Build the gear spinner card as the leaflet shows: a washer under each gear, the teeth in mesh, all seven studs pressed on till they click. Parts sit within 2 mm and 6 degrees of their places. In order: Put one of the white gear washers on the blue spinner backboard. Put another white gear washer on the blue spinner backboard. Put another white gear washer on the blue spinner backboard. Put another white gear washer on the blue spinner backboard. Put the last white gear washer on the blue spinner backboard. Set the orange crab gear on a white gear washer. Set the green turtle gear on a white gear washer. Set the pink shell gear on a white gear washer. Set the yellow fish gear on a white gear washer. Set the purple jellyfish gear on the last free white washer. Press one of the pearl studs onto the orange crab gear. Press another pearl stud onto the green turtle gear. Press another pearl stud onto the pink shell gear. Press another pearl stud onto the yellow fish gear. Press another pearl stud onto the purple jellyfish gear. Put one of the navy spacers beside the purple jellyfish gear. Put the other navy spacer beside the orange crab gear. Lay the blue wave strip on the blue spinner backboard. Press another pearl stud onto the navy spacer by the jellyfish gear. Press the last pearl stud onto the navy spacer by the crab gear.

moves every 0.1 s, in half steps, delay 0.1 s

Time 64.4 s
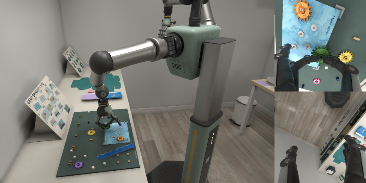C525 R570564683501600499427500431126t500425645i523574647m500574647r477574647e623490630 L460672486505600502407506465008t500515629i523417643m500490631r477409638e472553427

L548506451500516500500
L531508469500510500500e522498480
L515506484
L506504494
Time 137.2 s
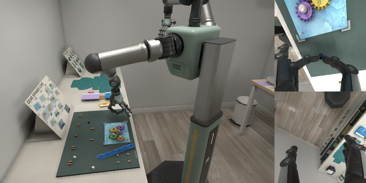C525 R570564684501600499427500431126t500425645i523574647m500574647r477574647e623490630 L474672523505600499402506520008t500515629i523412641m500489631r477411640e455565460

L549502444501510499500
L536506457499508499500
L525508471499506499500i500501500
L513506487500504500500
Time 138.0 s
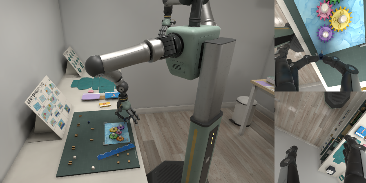C525 R570564684501600499427500431126t500425645i523574647m500574647r477574647e623490630 L484674512506600498404506528008t500515629i523414640m500489631r477411640e457565453

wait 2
L499502499
L497506497
L500508497
L501510499
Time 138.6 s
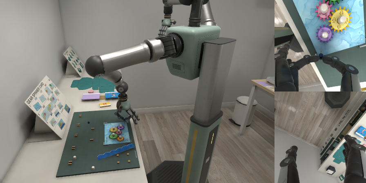C525 R570564684501600499427500431126t500425645i523574647m500574647r477574647e623490630 L484675511506600498404506528008t500515629i523414640m500489631r477411640e457565453

L501510499
L501510499
L501510499
L503510500
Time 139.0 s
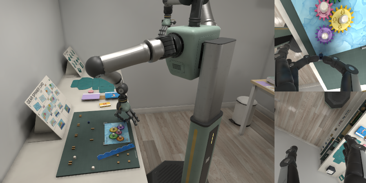C525 R570564684501600499427500431126t500425645i523574647m500574647r477574647e623490630 L484677511506600498404506528008t500515629i523414640m500489631r477411640e457566454

L503510500
L501510499
L501508499
hold
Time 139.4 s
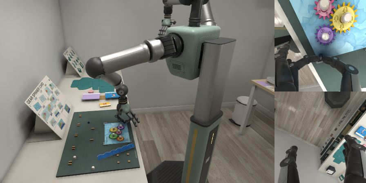C525 R570564684501600499427500431126t500425645i523574647m500574647r477574647e623490630 L484680511506600498404506528008t500515629i523414640m500489631r477411640e457567455

hold
hold
L501500499t500499499m500503498
Lt500499500m500501500
Lt500501500m500499500
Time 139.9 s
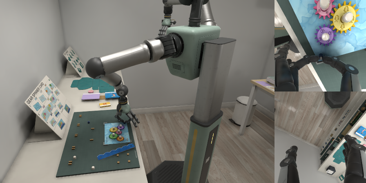C525 R570564684501600499427500431126t500425645i523574647m500574647r477574647e623490630 L484680511506600498404506528008t500515629i523414640m500489631r477411640e457567455

L500498500
L499486499500496500500t500502500m500498500
L493472499500492500500t500504500i500495497m500495500r500495497
L469468500500484500500t500506500i500491495m500492500r500491493
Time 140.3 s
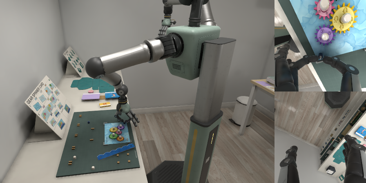C525 R570564684501600499427500431126t500425645i523574647m500574647r477574647e623490630 L483677511506600498403506525012t500517629i523413640m500487631r477410639e457566453

L442472502500474500500t500507500i500490494m500492500r500491493
L421482501500466500500t500504500i500491494r500493494
L412492501500464500500i500492494r500492493
L407498501500464500500
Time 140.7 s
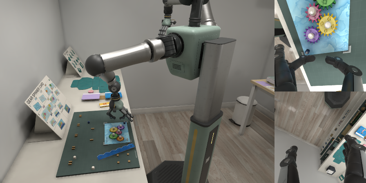C525 R570564684501600499427500431126t500425645i523574647m500574647r477574647e623490630 L467674512506600500400506502025t500522629i523401632m500480631r477403634e458562450

L409500501500464500500i500497497
L409498501501464501500r500497498
L409498501500464503500i500499499
L409498501499464501500i500496496r500496497e489496526
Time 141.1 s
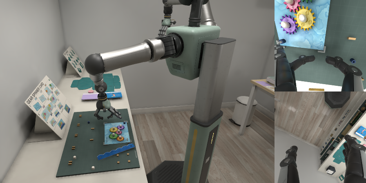C525 R570564684501600499427500431126t500425645i523574647m500574647r477574647e623490630 L447674512506600502403506475026t500523629i523401632m500479631r477400631e458562451

L411498502500462500500i500496496
L414502502501464501500
L424508501499468501500i500496496
L443510500499476501500i500496496
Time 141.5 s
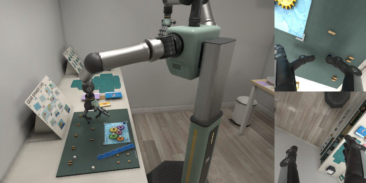C525 R570564684501600499427500431126t500425645i523574647m500574647r477574647e623490630 L428675513506600503413506451026t500523629i523400632m500479631r477399630e456562457

L463512500501484501500
L484508499501492501500
hold
hold
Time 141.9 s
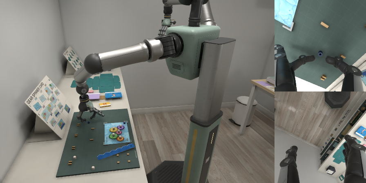C525 R570564683501600499427500431126t500425645i523574647m500574647r477574647e623490630 L423677513505600504417507444026t500523629i523400632m500479631r477399630e455564459

hold
L503508500t500498500i500497497m500502500
L501518501t500495500m500506500
L503522503
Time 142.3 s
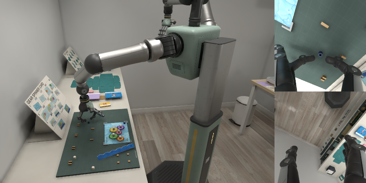C525 R570564683501600499427500431126t500425645i523574647m500574647r477574647e623490630 L423679513505600504417506444022t500521629i523401632m500481631r477399630e455565460

L503516503t500496500m500506500
L503508500t500497500m500506500
Lt500497500m500506500
Lt500497500m500506500
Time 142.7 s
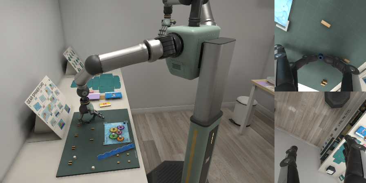C525 R570564684501600499427500431126t500425645i523574647m500574647r477574647e623490630 L423681513505600504417506444012t500517629i523401632m500488631r477399630e455566461

Lt500496500m500506500
Lt500500499m500502498r500499499
L501498499t500498498i500499499m500504497r500501501
L501496499i500501501m500504496r500504503
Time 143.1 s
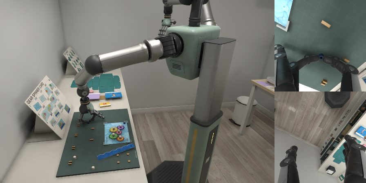C525 R570564684501600499427500431126t500425645i523574647m500574647r477574647e623490630 L423681513505600504417506444008t500516629i523401633m500491631r477399631e455566461

L503484497t500497498i500503502m500505498r500505504
L507470496500498500500i500503502r500504504
L527460484500496500500r500506504
L549456470500494500500i500505504r500504503
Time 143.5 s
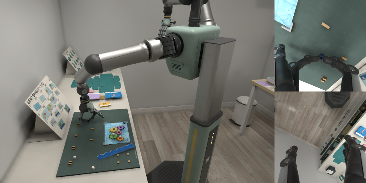C525 R569564684501600499427500431126t500425645i523574647m500574647r477574647e623490630 L424677513505600504418506443007t500516629i523405635m500491631r477403634e455564459

L573468451500492500500i500506504r500501501
L587486443500490500500i500504503r500497498
L594496438500490500500i500501500
L594498438500490500500i500501500
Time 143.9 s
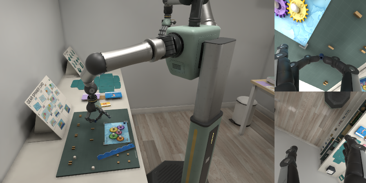C525 R570564683501600499427500431126t500425645i523574647m500574647r477574647e623490630 L443672500504600504422506437007t500516629i523410639m500491631r477407637e462558441

L594500438500490500500
L594500438501490499500i500503502
L596498437501490499500
L596498437500490500500
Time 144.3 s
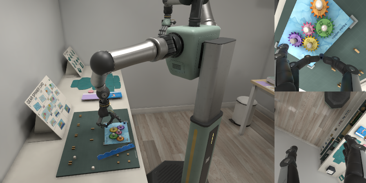C525 R570564683501600499427500431126t500425645i523574647m500574647r477574647e623490630 L463672487504600504427506432007t500516629i523412640m500491631r477406637e472552428

L594498438500490500500e546474450
L593498440501490499500e549474453
L584500446501492499500e545474460
L576502451500492500500
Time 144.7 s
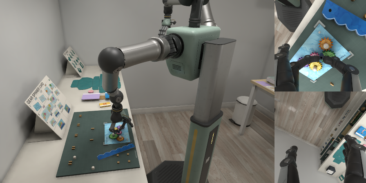C525 R570564683501600499427500431126t500425645i523574647m500574647r477574647e622490630 L482672474504600505432506427007t500516629i523413641m500491631r477406637e482546418

L555506464500494500500
L538508476499496499500
L517506489
L507504496
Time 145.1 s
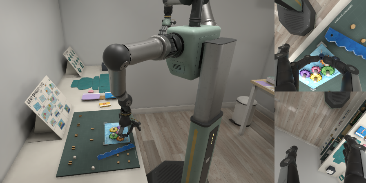C525 R570564684501600499427500431126t500425645i523574647m500574647r477574647e622490630 L491674469504600504435506424007t500516629i523413641m500491631r477406637e484544416

hold
hold
hold
L501500499
L500504500
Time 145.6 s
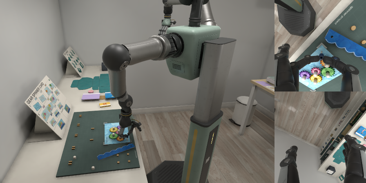C525 R570564683501600499427500431126t500425645i523574647m500574647r477574647e622490630 L491674469504600504435506424007t500516629i523413641m500491631r477406637e484544416

L501508501
L503510500
L501510499
L501510499
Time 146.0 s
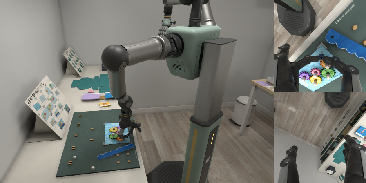C525 R570564684501600499427500431126t500425645i523574647m500574647r477574647e622490630 L491676469504600504435506424007t500516629i523413641m500491631r477406637e483546417

L504510499
L501498499
L500494500
hold
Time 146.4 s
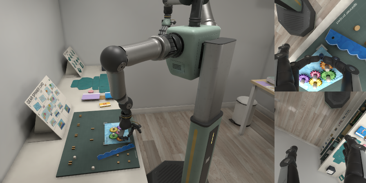C525 R570564683501600499427500431126t500425645i523574647m500574647r477574647e622490630 L491677469504600504435506425007t500516629i523413641m500491631r477406637e482546417

hold
hold
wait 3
L504498499
L504500499
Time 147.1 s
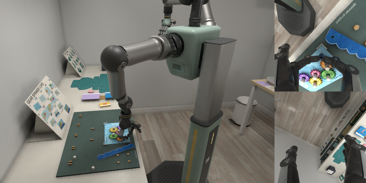C525 R570564683501600499427500431126t500425645i523574647m500574647r477574647e622490630 L490677469504600504435506424007t500516629i523413641m500491631r477406637e482546417

L501506499
L501510499
L501510499
L501510499
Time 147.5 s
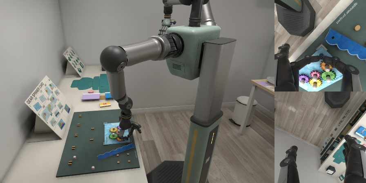C525 R570564683501600499427500431126t500425645i523574647m500574647r477574647e622490630 L491678469504600504435506424007t500516629i523413641m500491631r477406637e481547418

L503510500
L503506500
hold
hold
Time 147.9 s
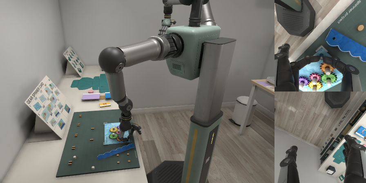C525 R570564683501600499427500431126t500425645i523574647m500574647r477574647e622490630 L491680469504600504435506424007t500516629i523413641m500491631r477406637e480548419

L501500499t500497499
Lt500499500m500502499
Lt500501500m500499500
hold
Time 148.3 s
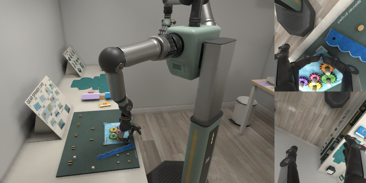C525 R570564684501600499427500431126t500425645i523574647m500574647r477574647e622490630 L491680469504600504435506424008t500516629i523413641m500491631r477406637e480548419

L501490499500504500500
L501480499501512501500t500503500i500496497m500495500r500498498
L500480497501522501500t500506500i500490493m500492500r500494495
L499484493500530500500t500508500i500488491m500489500r500493494
L497486489500536500500t500510501i500490492m500488500r500492493
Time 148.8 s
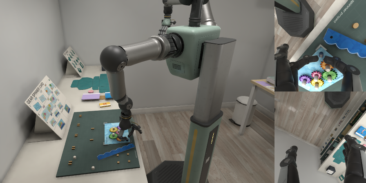C525 R570564683501600499427500431126t500425645i523574647m500574647r477574647e622490630 L490677468504600504426506433017t500520629i523407637m500485631r477405636e483545417

L496488487500536500500t500511501i500493495m500488500r500493494
L494492486500536500500t500509500i500496497m500491500r500493494
L496494484500536503500t500505500i500498498r500496496
L496494484500536503500t500501500i500499499r500498498
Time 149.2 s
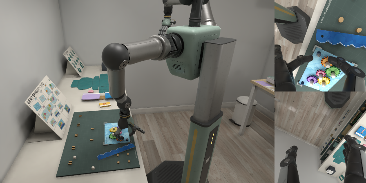C525 R570564684501600499427500431126t500425645i523574647m500574647r477574647e622490630 L489675465505600503411506456041t500530629i523398630m500473631r477399631e484543416

L494494486500534500500r500499499e510496493
L493496485500536500500
L494498483501536501500
L494498483501536501500
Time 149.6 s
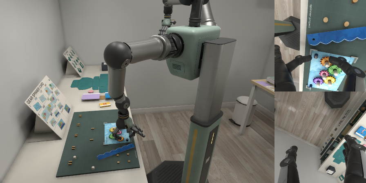C525 R570564683501600499427500431126t500425645i523574647m500574647r477574647e622490630 L487674462505600502402505481042t500531629i523397629m500471631r477397629e486541415

L494498483500536500500
L496500484500536500500
L496500484500536500500
L494500483501536501500
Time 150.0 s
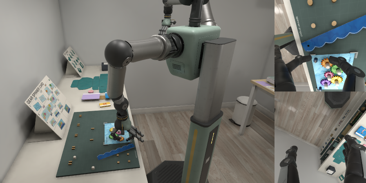C525 R570564683501600499427500431126t500425645i523574647m500574647r477574647e622490630 L486674459505600502400505505042t500531629i523397629m500471631r477397629e487540414

L494498483501536501500
L496498484500536500500
L496500484500534500500e503498497
L493502485501534501500e506502497
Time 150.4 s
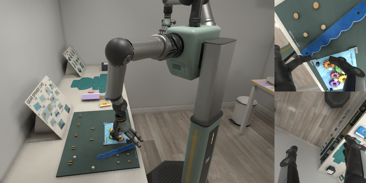C525 R570564683501600499427500431126t500425645i523574647m500574647r477574647e622490630 L484674456505600501406505532042t500531629i523397629m500471631r477397629e487539414

L493502485501536501500
L496500484500536500500
L496500484500536500500
L494502486500534500500
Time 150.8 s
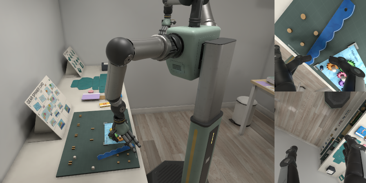C525 R570564683501600499427500431126t500425645i523574647m500574647r477574647e622490630 L483675452505600500420504559042t500531629i523397629m500471631r477397629e488538414

L494502483500536500500
L494502483500536500500
L496504484500536500500
L496508487500536500500
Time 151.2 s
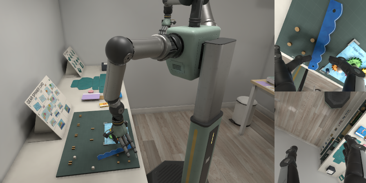C525 R570564683501600499427500431126t500425645i523574647m500574647r477574647e622490630 L481676449505600499439504579042t500531629i523397629m500471631r477397629e487537415

L496508490503532500500
L500504494501520499500
L503502497500506500500e504508496
Le504506496
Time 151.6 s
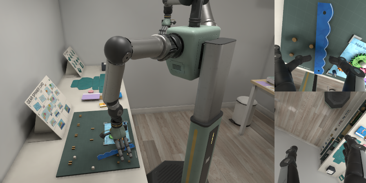C525 R570564683501600499427500431126t500425645i523574647m500574647r477574647e622490630 L480677447506600498455504589042t500531629i523397629m500471631r477397629e487538415

hold
hold
L503508500
L503518500
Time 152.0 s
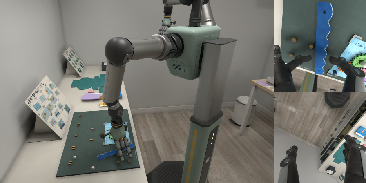C525 R570564683501600499427500431126t500425645i523574647m500574647r477574647e622490630 L480678447505600499455504589042t500531629i523397629m500471631r477397629e487538415

L503520500
L503518500
hold
hold
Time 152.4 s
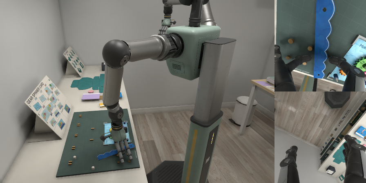C525 R569564683501600499427500431126t500425645i523574647m500574647r477574647e622490630 L480682447505600499455504589042t500531629i523397629m500471631r477397629e484541416

L503498500
hold
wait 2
Lt500495500m500504500
Lt500494500m500506500
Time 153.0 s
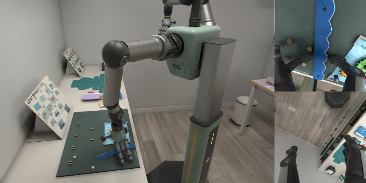C525 R570564683501600499427500431126t500425645i523574647m500574647r477574647e622490630 L480682447505600499454504589042t500531629i523397629m500471631r477397629e484541416

hold
Lt500496500m500506500
Lm500506500
Lt500500499m500501499
